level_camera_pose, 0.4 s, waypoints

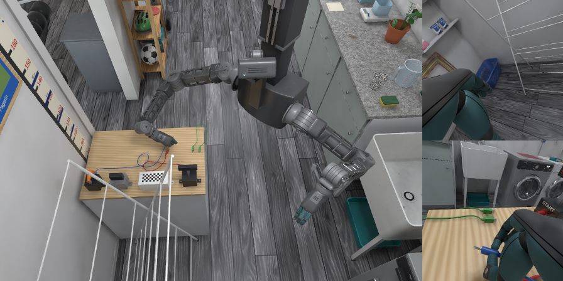R -272 1475 977, 18 93 33, 86 1 -50, 0, tips 18 35 106, 19 56 107, 7 44 63, -10 42 56. L 371 1239 461, 0 100 0, 68 0 73, 96, tips 15 12 123, 21 -106 124, 4 -106 125, -13 -107 122. Base. Camera 1524, -2 83 55, 100 2 0
R432869494518593533586501450000t500500500i500500500m500500500r500500500 L593810365500600500568500573096t500500500i500500500m500500500r500500500 B500500500

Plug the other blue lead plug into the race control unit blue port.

R430868489530593521551503414000t501505497i501495498m500501499r500499501
